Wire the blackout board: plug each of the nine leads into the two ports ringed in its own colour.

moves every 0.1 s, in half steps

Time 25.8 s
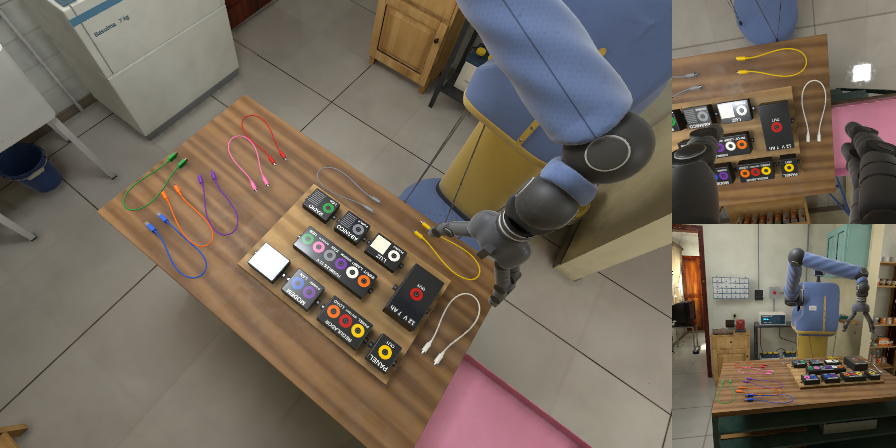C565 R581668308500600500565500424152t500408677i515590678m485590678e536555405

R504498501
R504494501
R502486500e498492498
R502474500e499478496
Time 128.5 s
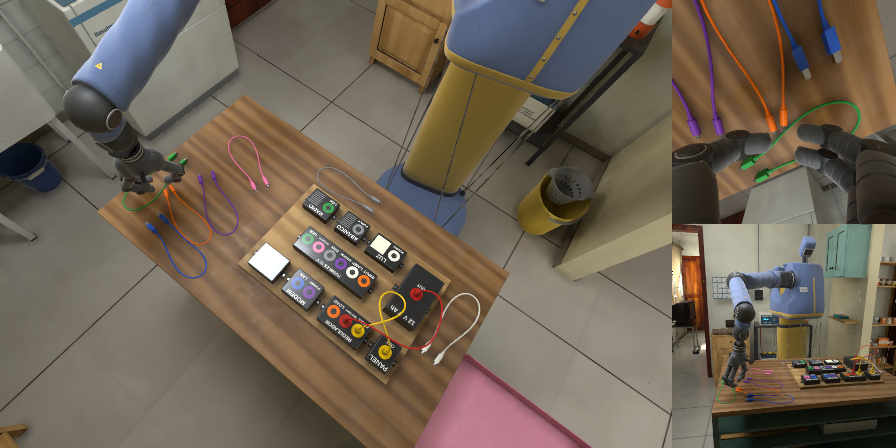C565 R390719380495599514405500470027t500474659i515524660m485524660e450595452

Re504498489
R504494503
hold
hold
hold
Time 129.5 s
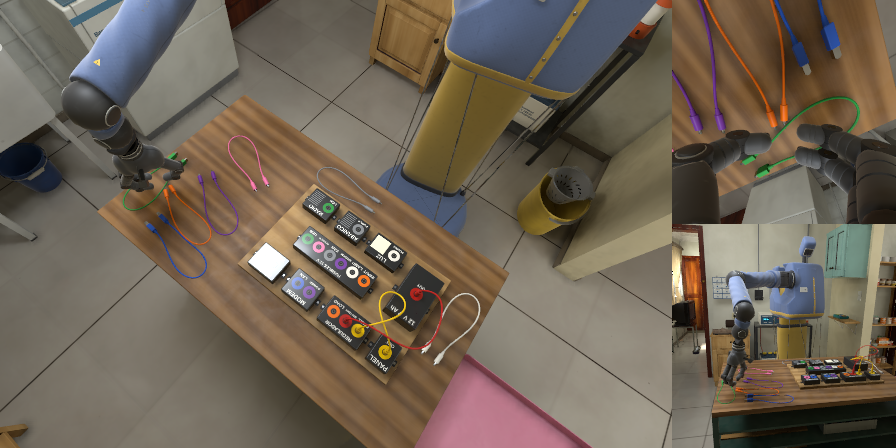C565 R389719381496599515405500470027t500474659i515524660m485524660e450594453

R507506495t500502500i500499500m500498500
R511514488498502500500t500502499m500498499
R512520480t500506497i500495498m500494498
R515520477500502502500t500502499i500498499m500498499
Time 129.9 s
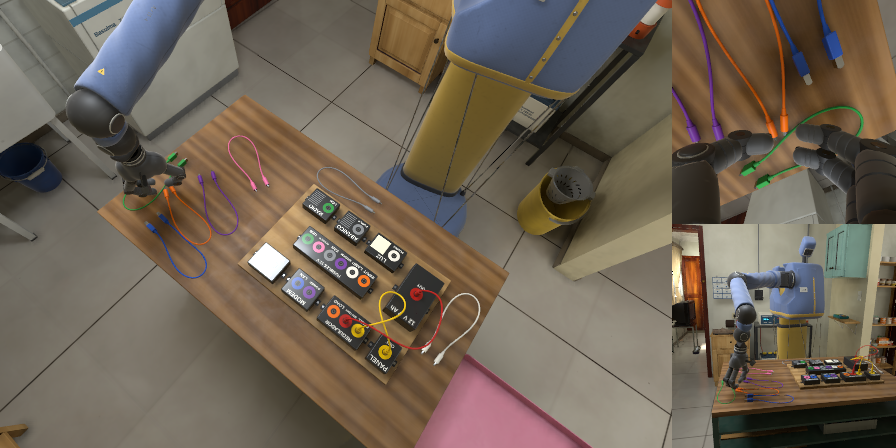C565 R391722378496599514404500470023t500476658i515522660m485522659e451596451

R515518478500504502500t500500501i500500501m500501501
R511516486t500498502i500502501
R507516493m500502501
R504518499
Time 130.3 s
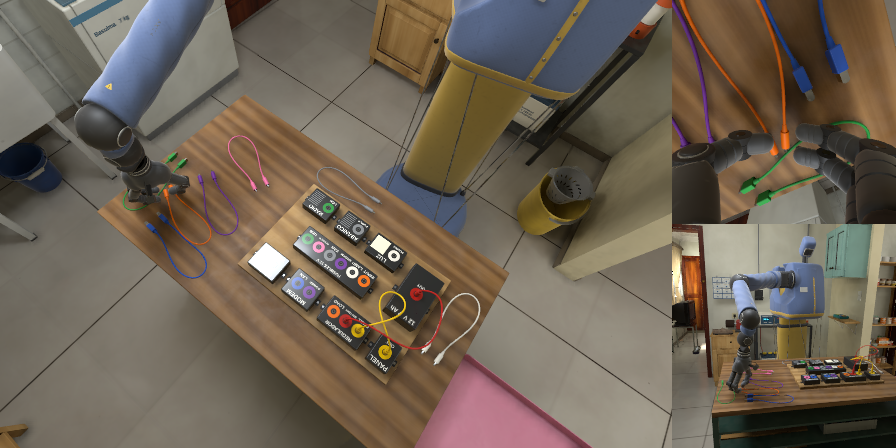C565 R392727374496599514404500472023t500477659i515522660m485522660e452599447

R504516503
R504512503
R502508500
R502506502
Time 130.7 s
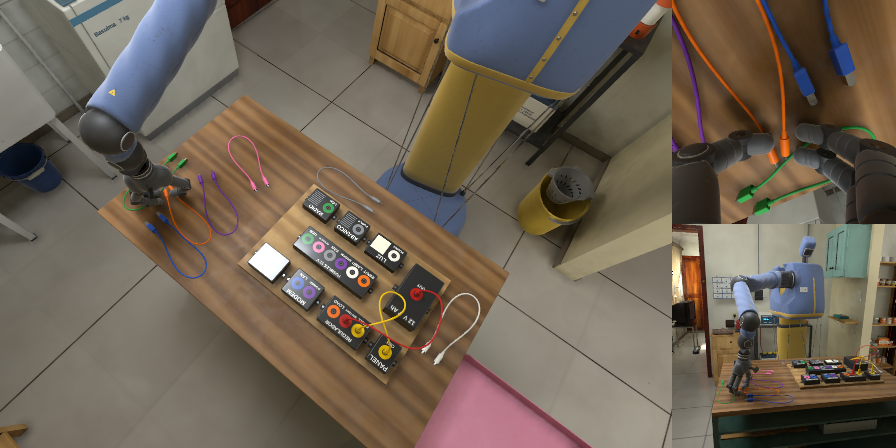C565 R392730374496599514404500472023t500477657i515523660m485523660e452601446

Rt500498501
Rt500498502
hold
Rt500497503
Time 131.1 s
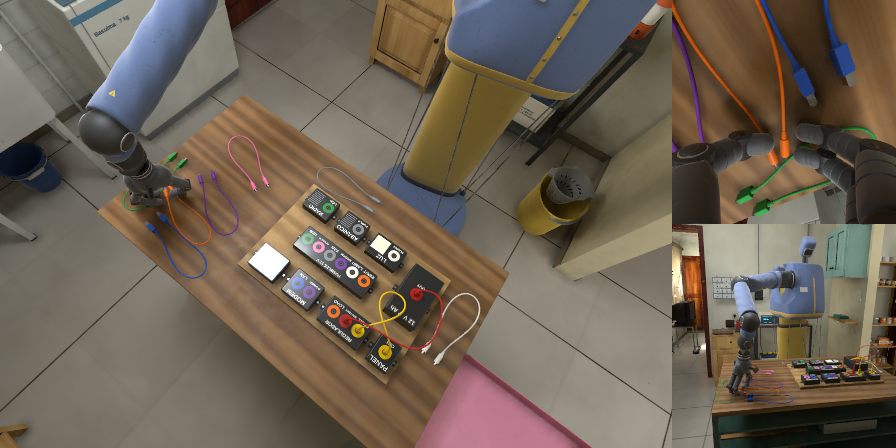C565 R392730374496599514404500472023t500477657i515523660m485523660e453601445

Rt500502503i500496500m500496500
Rt500503502i500495500m500495500
Rm500495500
R503502505t500502501i500495500m500495500
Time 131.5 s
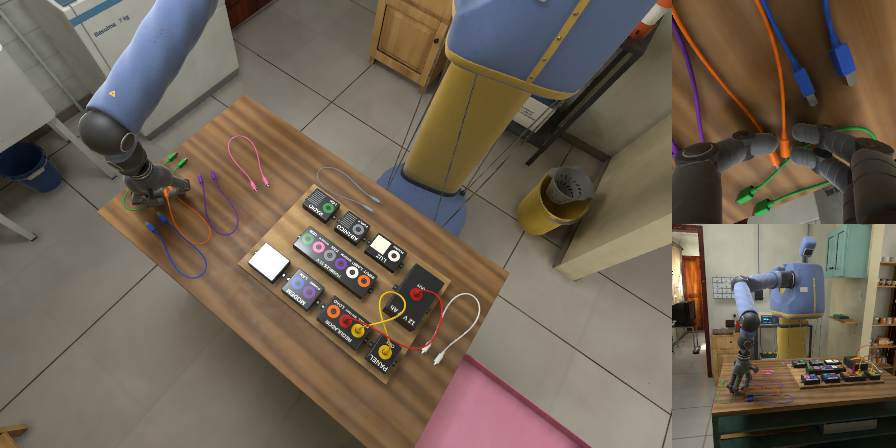C565 R392730374496599514404500472014t500481657i515518660m485518660e453601445

Rt500501501i500495500m500495500
Rt500502501i500495500m500495500
Rt500502502i500495500m500495500
Rt500502502i500495500m500495500
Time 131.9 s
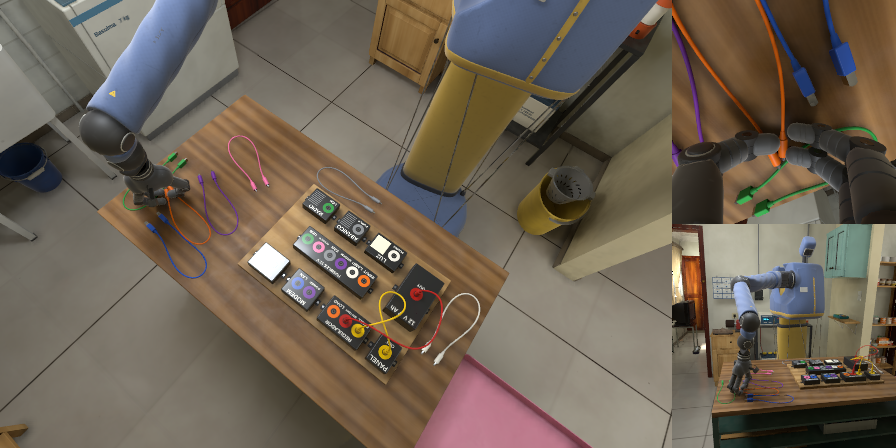C565 R392730374496599514404500472006t500484658i515512660m485512660e453601446

Rt500503501i500495500m500500499
Rt500498500i500495500
R504498503t500503499i500498499m500496498
R504500503
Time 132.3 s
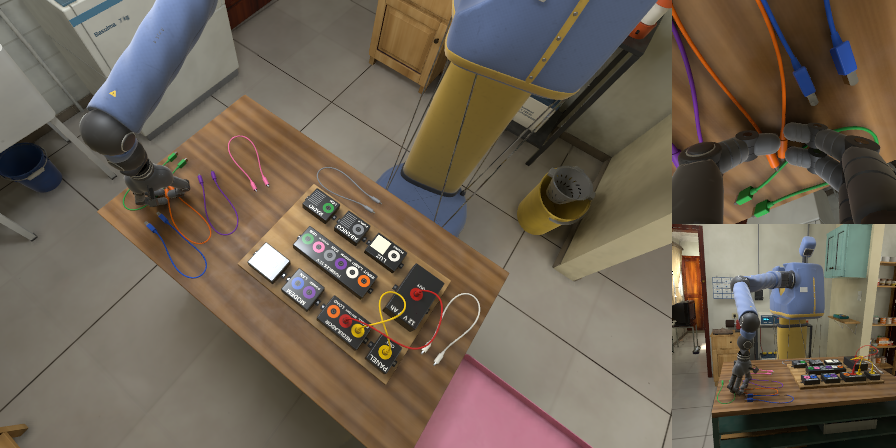C565 R392730374496599514404500472004t500484658i515509660m485512660e452601446

Rt500503499
Rt500503499
Rt500504498i500498498m500495498
R504500503
R504502503
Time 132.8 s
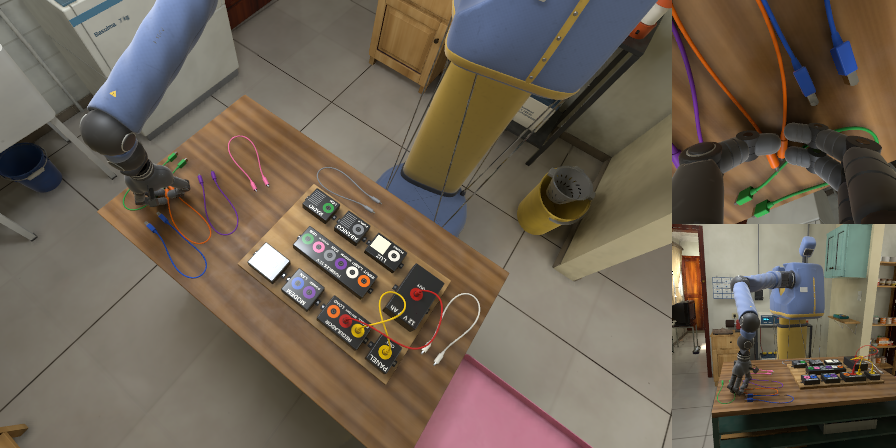C565 R392730374496599514404500472003t500485658i515509659m485512660e452601446

Rt500505498i500497499m500494498
hold
Rt500506497i500496498m500493497
hold
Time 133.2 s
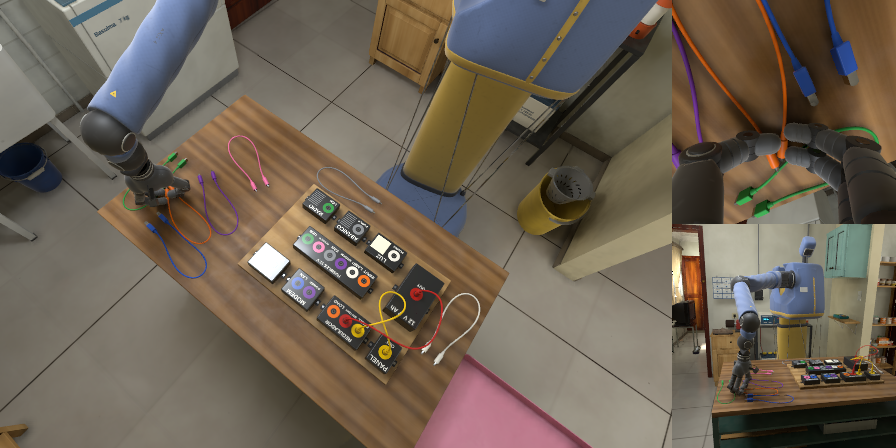C565 R392730374496599514404500472003t500485658i515509659m485512660e453601446

R504498503
R504482503t500507496i500495497m500492496
R504458503498500500500
R507416504488496498500t500508496m500491496
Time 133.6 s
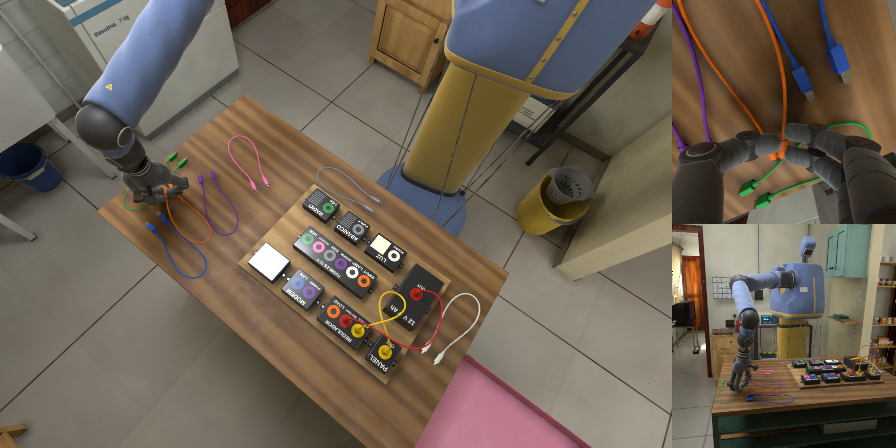C565 R392725374496599513404500472003t500485658i515509659m485512661e452599448

R511382506476490495500
R512370511467484493500t500509495i500493497m500490495e474450625
R514380513464480495500e482460627
R514384511462478496500t500511494i500492496m500489494e490470631
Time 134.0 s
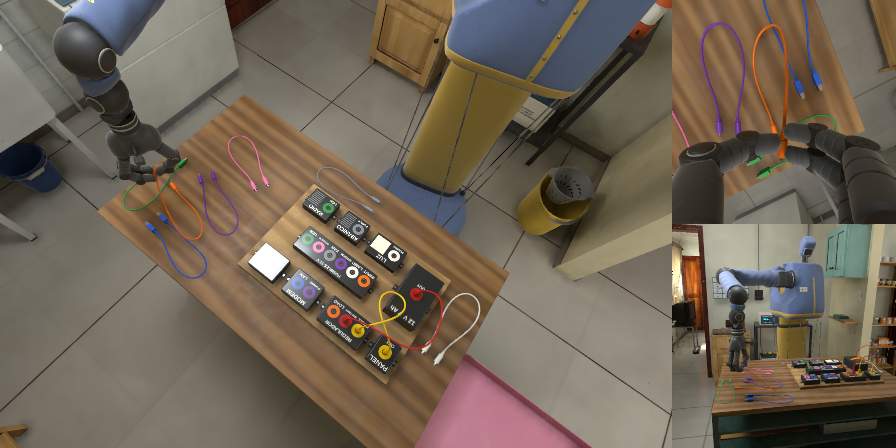C565 R394703376498600493407495462003t500485658i515509660m485512661e447588475

R514382511460474498500
R513380515457472501500
R507366516454472507500t500513493i500491495m500487494
R503352517451470512500
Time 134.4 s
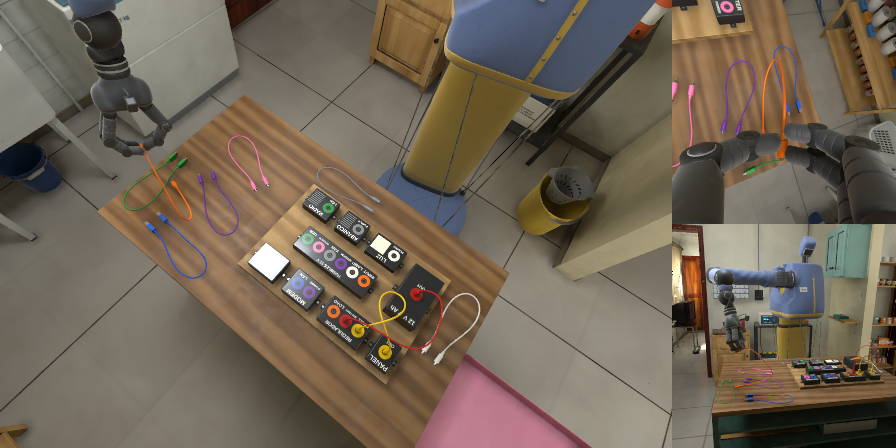C565 R396674377500591459418477448002t500485659i515509660m485512661e447586505

R495344513451468519500
R488348508454470525500t500514491i500489494m500486492
R486368499460472527500
R485390495465474530500t500515490i500488493m500485491
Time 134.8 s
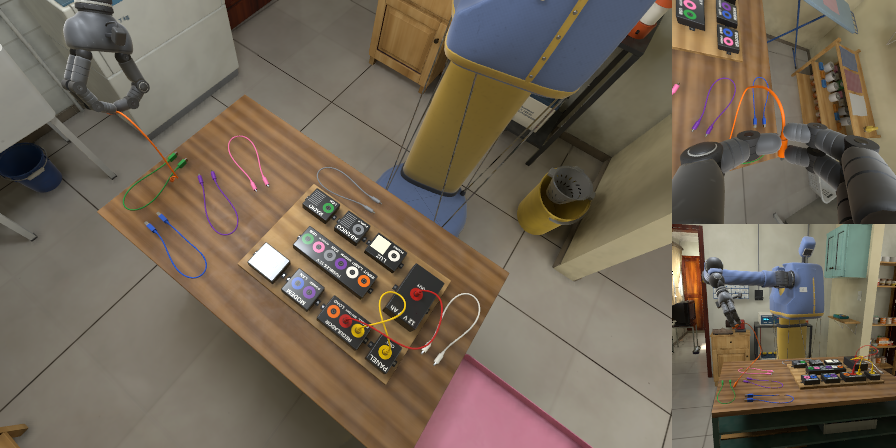C565 R394647378496577436434450444002t500485659i515508660m485512662e452587528

R488412489471474531500
R494426491476474530500t500516490m500484491
R506430491481478525500
R520426490484484519500t500517489i500487492m500483490
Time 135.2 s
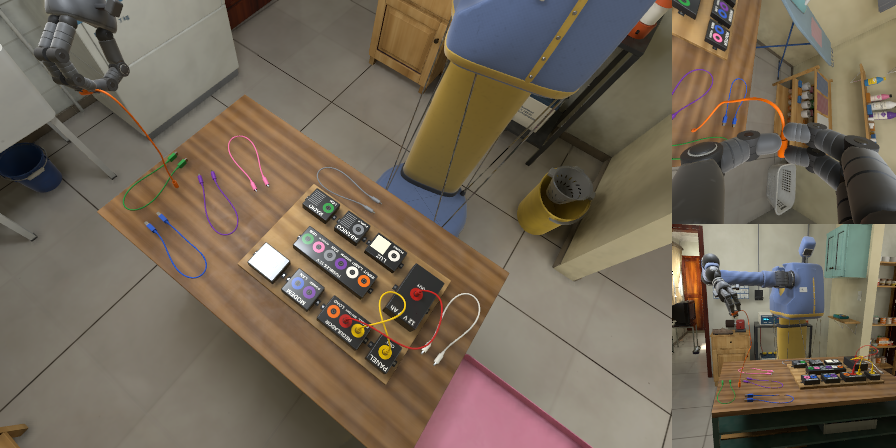C565 R392629376495563422459428444002t500485659i515508660m485512662e455588535

R540416486485486515500
R554406486485488513500t500518488i500486491m500482489
R566414485488488510500
R579438481493486507500t500519487i500485491
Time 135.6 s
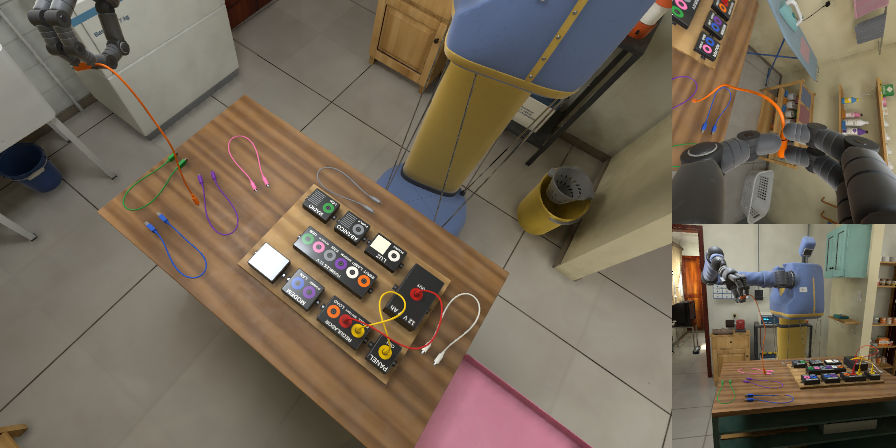C565 R402613373496556417469420448002t500485659i515508660m485511662e457588539

R593466476495484505500
R604486472499480504500t500520486i500485490m500481488
R620496471501478504500
R635496468501476506500
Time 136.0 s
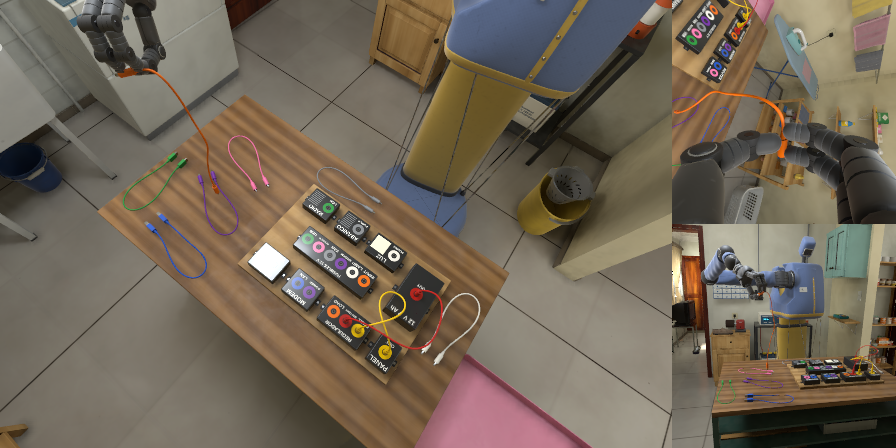C565 R427609366506555417481419445002t500485659i515508661m485511662e457587539

R648496467499472506500
R661496463501470506500
R667496461501468506500
R669496461501468506500
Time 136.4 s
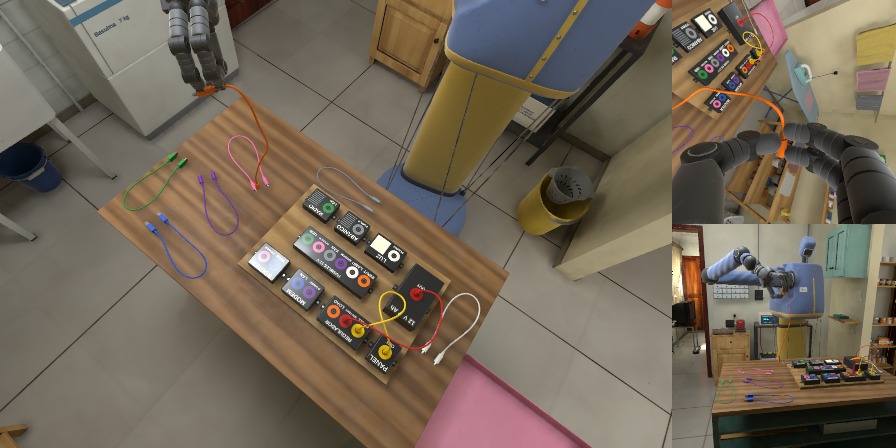C565 R457609359518556419496418443002t500485659i515508661m485511662e455586534

R671498461501466504500
R671496461499466504500
R676496458499464504500e483474433
R675496460499464504500e485458421
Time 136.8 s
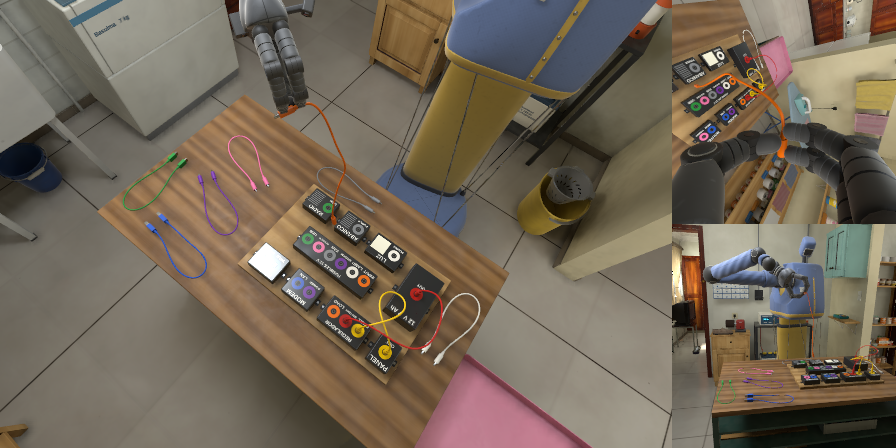C565 R492609351534557425512418444002t500485659i515508661m485511662e451585522

R697494456499458506500e482452400
R722496451499454506500e480452376
R699498453501460504500e485464374
R673498462500466502500e493474382
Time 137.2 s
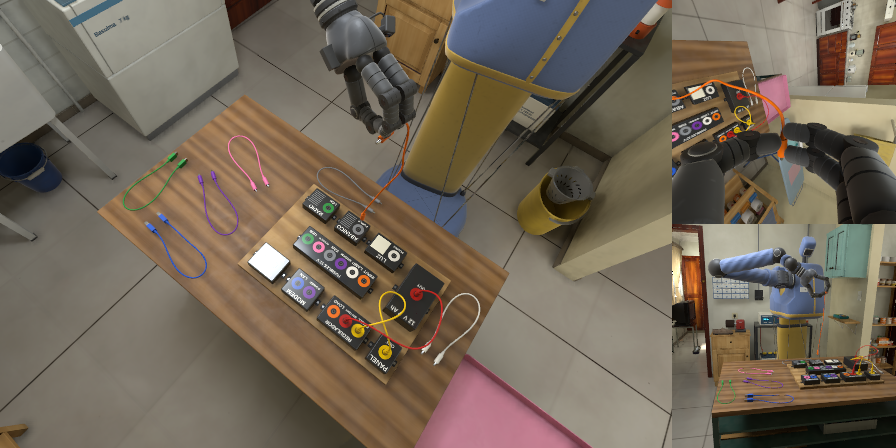C565 R534609341553559438532419450002t500485659i515508661m485511662e447575498

R670496465498466500500e501474374
R666496468500466500500e507474367
R655496468500470500500e512478370
R647496469500474498500e520484373
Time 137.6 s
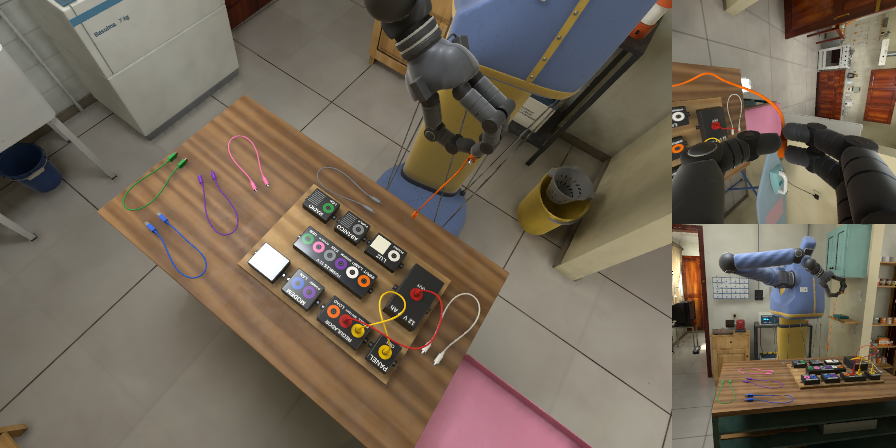C565 R565609335564559450542419458002t500485659i515508661m485511662e449568468

R630504471501478496500e523492388
R615516475503480496500e526500395
R597540477509484496500e524514405
R582572480515488495500e525530409
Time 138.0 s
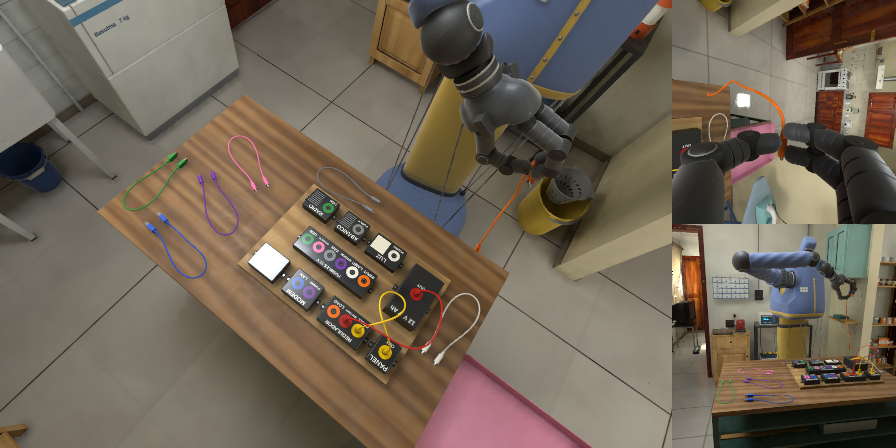C565 R592616329572559464546420461002t500485659i515508661m485511662e455566444

R569602481520492494500e523546417
R555620483524496495500e523552425
R535628491528502493500e517564444
R513626498531508490500e508574471
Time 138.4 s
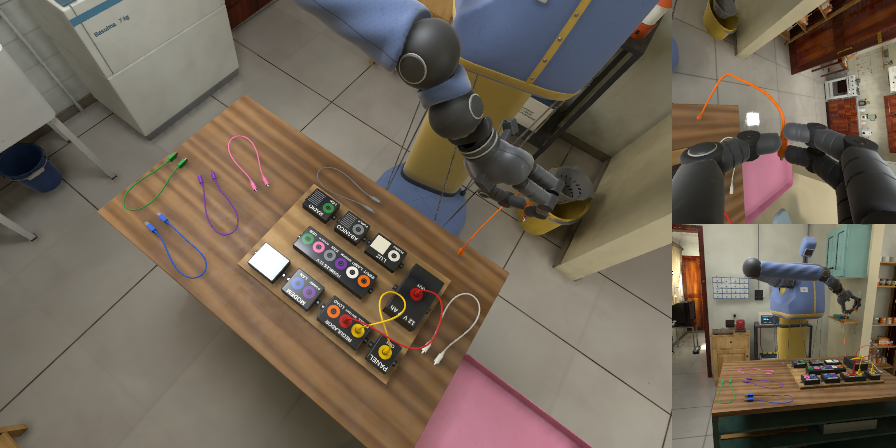C565 R601641326576561477543427447002t500485659i515508661m485511662e460576426

R482630517539518481500e487590514
R454630534547530471500e471608561
R422630543552540464500e461606600
R395626544553546460500e460598627
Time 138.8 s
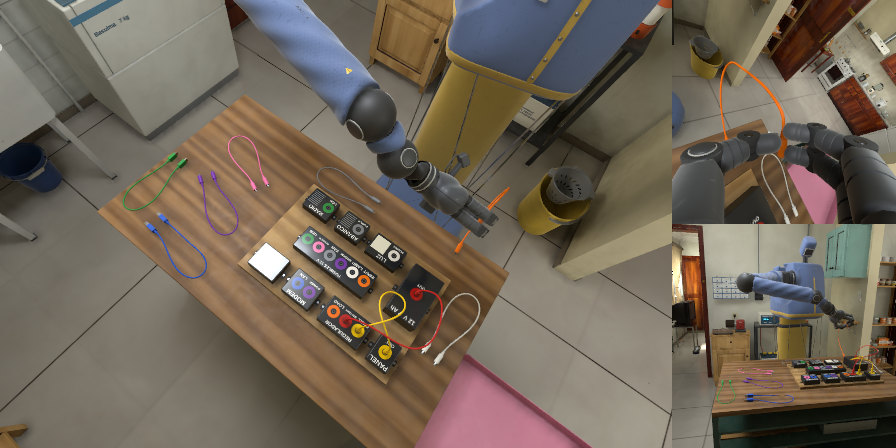C565 R592666332582553479518442421002t500485659i515508661m485511662e455597436

R372612527549550459500e466586636
R354598505543552460500e475576634
R343578478537552461500e487568614
R348558457528550461500e495556583
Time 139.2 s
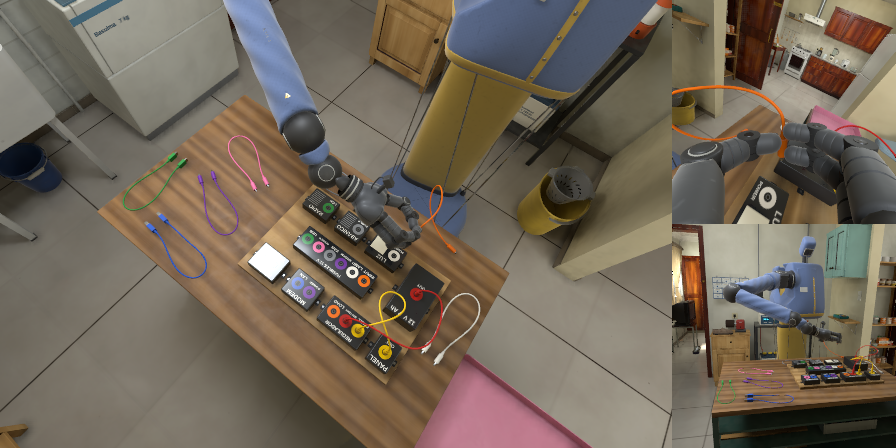C565 R558688332585535460467476409002t500485659i515508661m485511662e450613463

R359554443522544464500
R374562436517538467500
R405564438513530474500
R442560443507522485500
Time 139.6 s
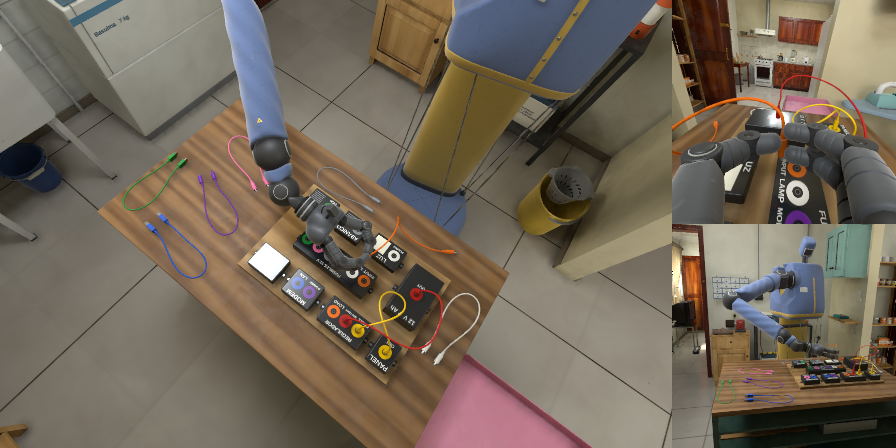C565 R532702319579523443442498418002t500485659i515508661m485511662e452625469

R481544451501514494500
R514524462e515530468
R526508473e510516469
R524498482e506508479
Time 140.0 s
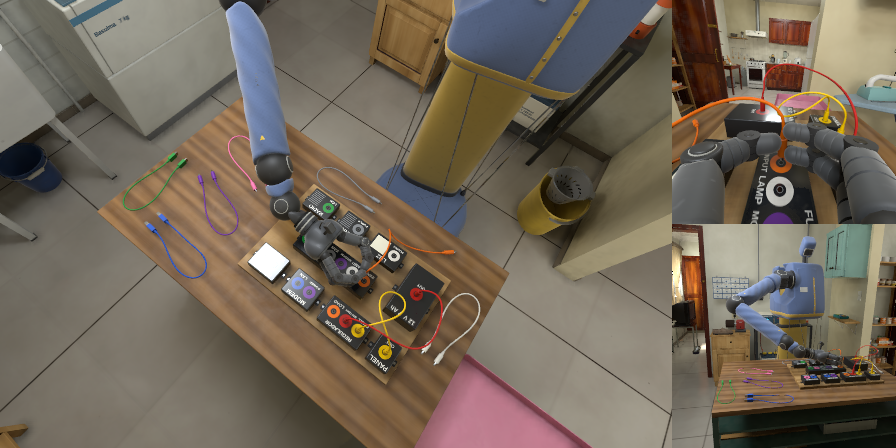C565 R533708312577521440439499421002t500485659i515508661m485511662e455632463

R516496491e504506489
Re503506496
hold
hold
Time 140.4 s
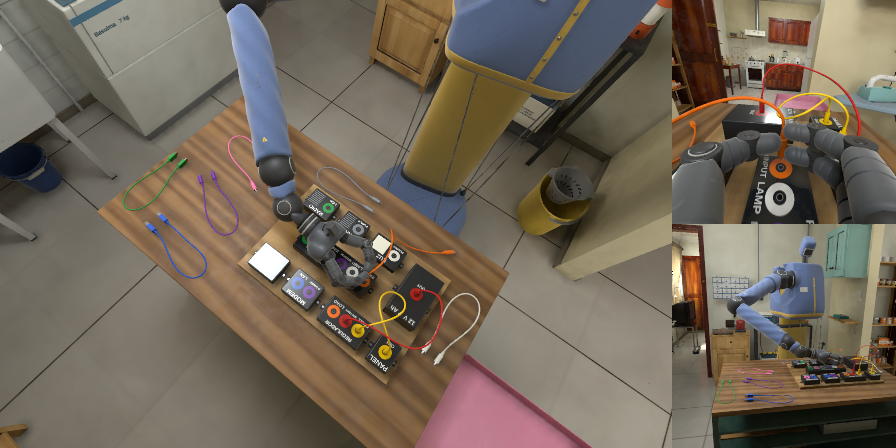C565 R534708311577522440439499421002t500485659i515508661m485511662e455632462

hold
hold
hold
R504498499
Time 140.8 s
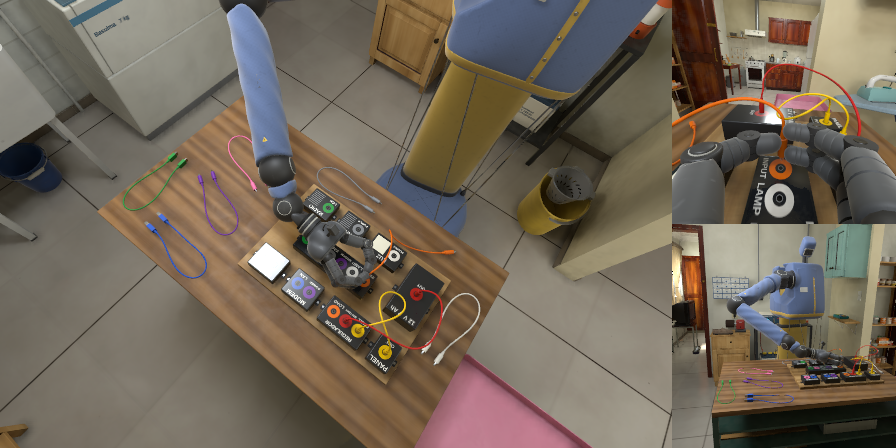C565 R535708311577522440439499421002t500485659i515508661m485511662e455632462

hold
R502498500
hold
hold
hold
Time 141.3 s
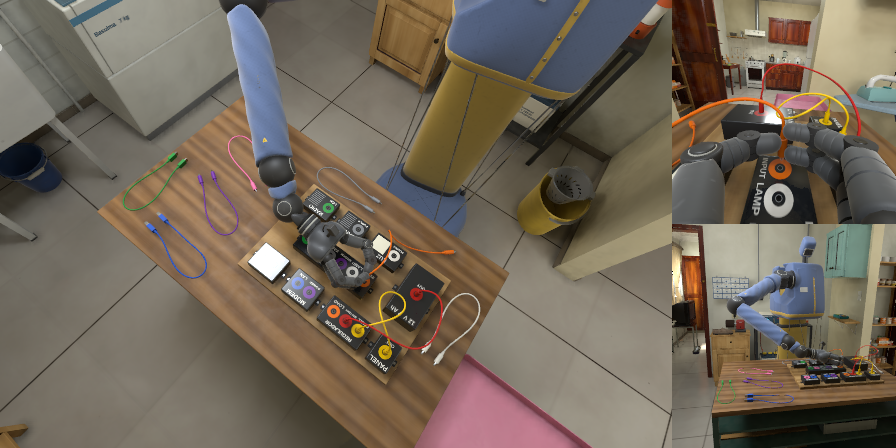C565 R535708311577522440439499421002t500485659i515508661m485511662e455632462

R502500502497500495500
R497504505495500493500
R496506507493500493500
R497508505
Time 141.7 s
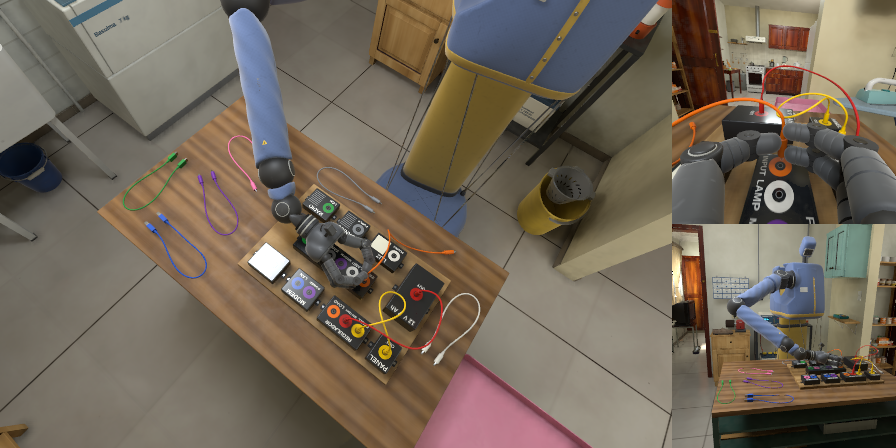C565 R534709311578517440439499421002t500485659i515508661m485511662e456635463

R502508502498500498500
R504508501
R506508499
R507506497
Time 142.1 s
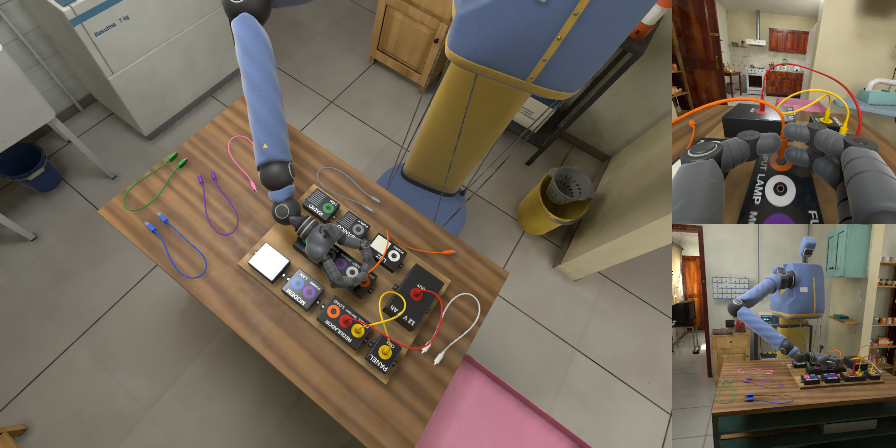C565 R534711311578515440439499421002t500485659i515508661m485511662e457637462

R507506497
R504506501e502502490
R502508502
R502496500
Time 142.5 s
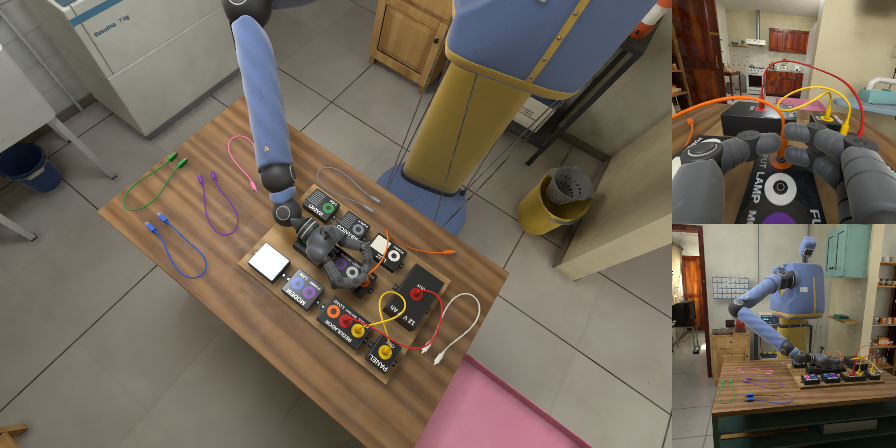C565 R534713311578515440439499421002t500485659i515508661m485511662e457638461

hold
hold
hold
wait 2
R502498502
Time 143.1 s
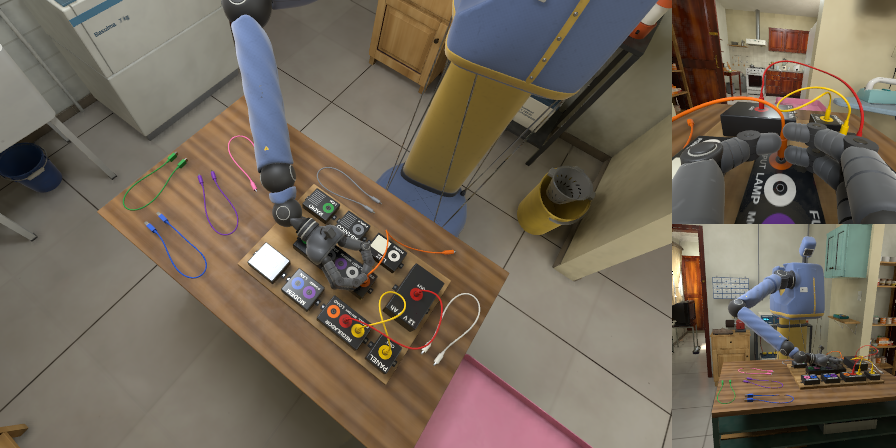C565 R534712311578516440439499421002t500485659i515508660m485511662e457637461

R502500502496500497500
R501502504495500495500
R503504505
R504506503
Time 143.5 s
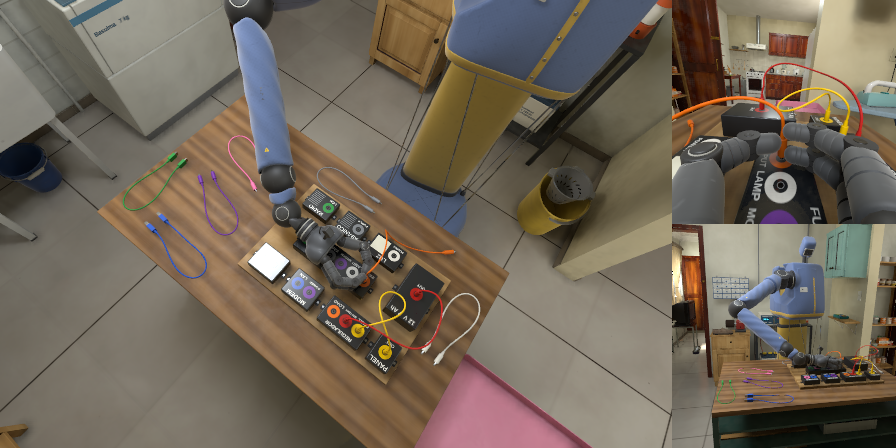C565 R534712311578512439439499421002t500485659i515508660m485511662e458639462

R504508501
R504510501
R504512501
R504516501
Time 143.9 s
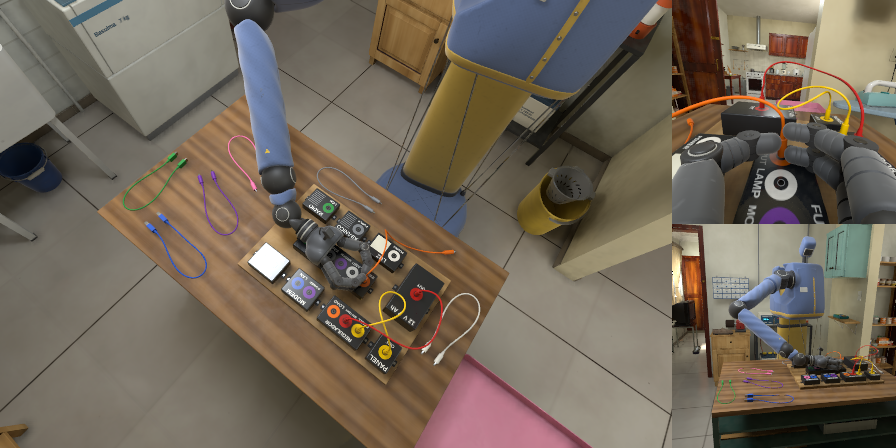C565 R534714311578512439439499421002t500485659i515508660m485511662e458640461

R504516501
R504518503
R504524503
R504528503
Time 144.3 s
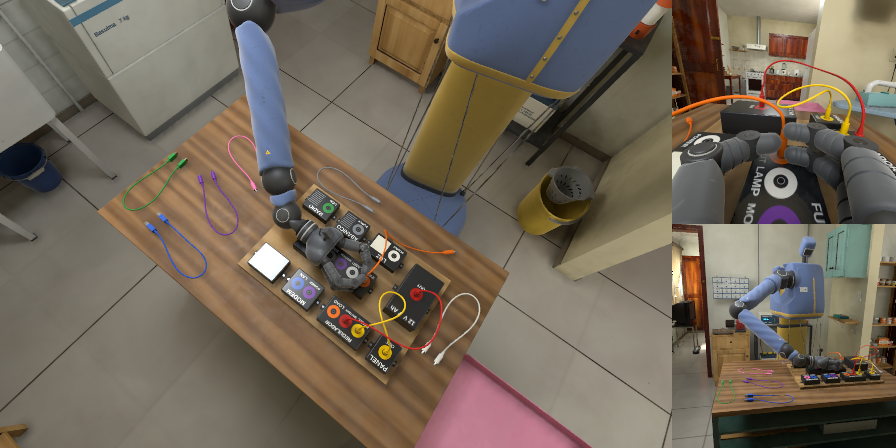C565 R534714311578512439439498421002t500485660i515508661m485511661e458641461

R504530503
R503534505
R502498500500500500500
R502498502502500500500
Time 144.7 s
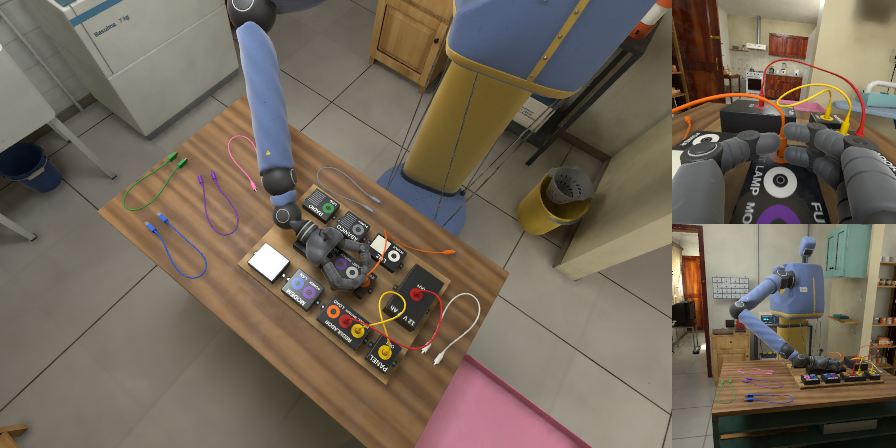C565 R534715311578512439439497421002t500485660i515508660m485511661e459641461

hold
hold
hold
R504500503
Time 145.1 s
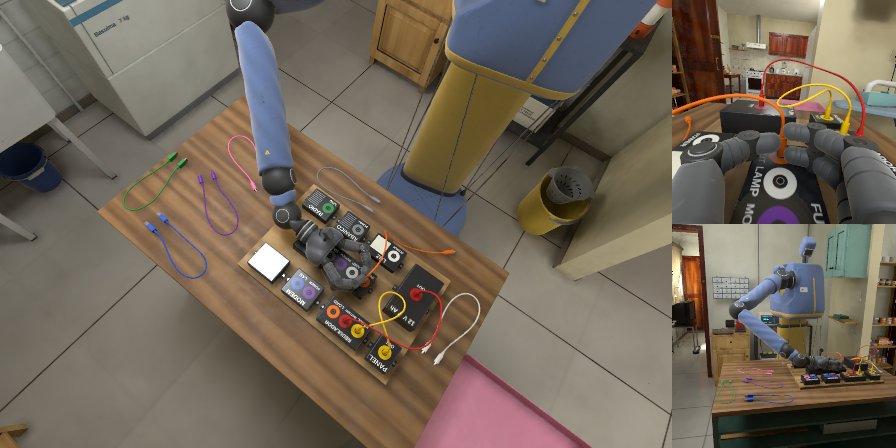C565 R534714311578512439439498421002t500485660i515508661m485511661e458641461

hold
hold
hold
R502496500500500500500
hold
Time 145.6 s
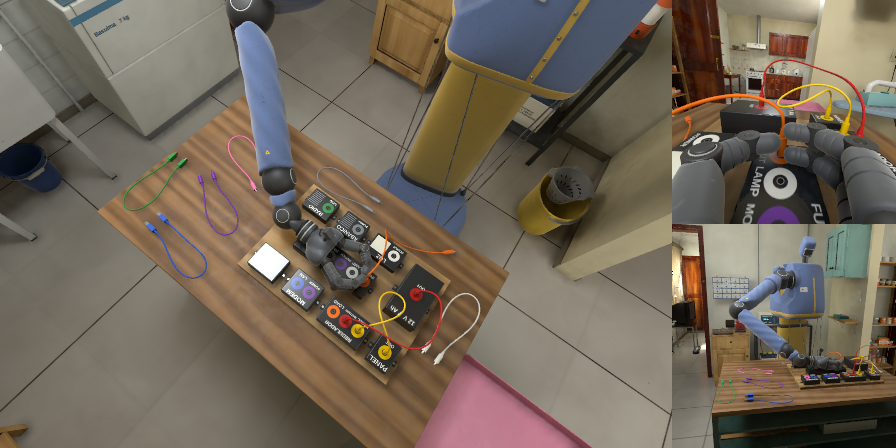C565 R534714311578512439439498421002t500485660i515508661m485511661e458641461

hold
hold
R502498502t500520487i500486491m500483490
R503500505t500511492i500495495m500492494
R503502505502500498500t500498497i500508498m500505498
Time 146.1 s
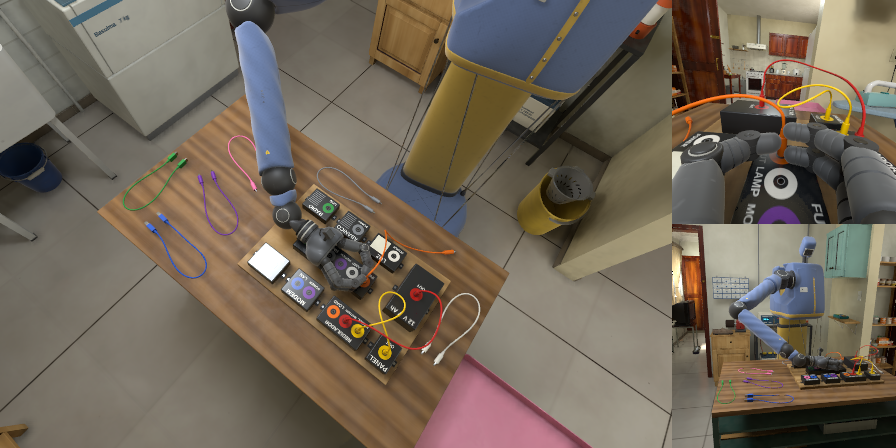C565 R534714311578512439439498421002t500485660i515509660m485512661e458641462

Rt500491499i500514499m500511498
Rt500489500i500515500m500512499
Ri500510501m500512500
R502500502t500497500i500503501m500509501
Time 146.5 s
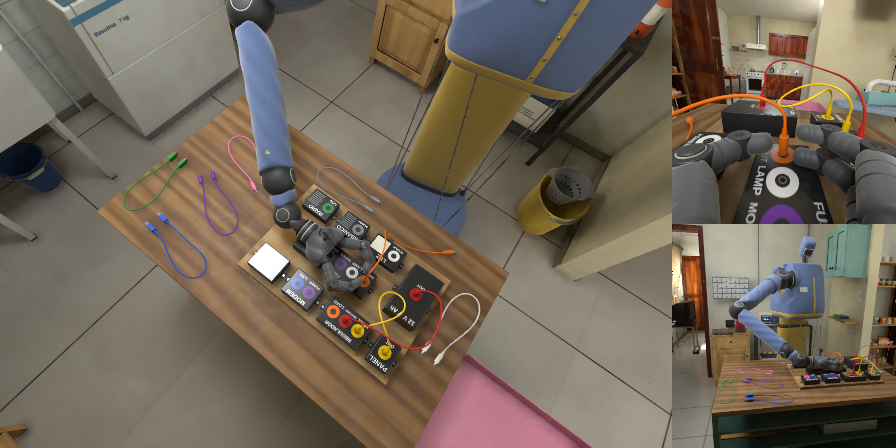C565 R534714311578512439439499421025t500475659i515523660m485522659e458641462

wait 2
Rm500502501
hold
Rm500501502
R497500505m500500502
R487500512
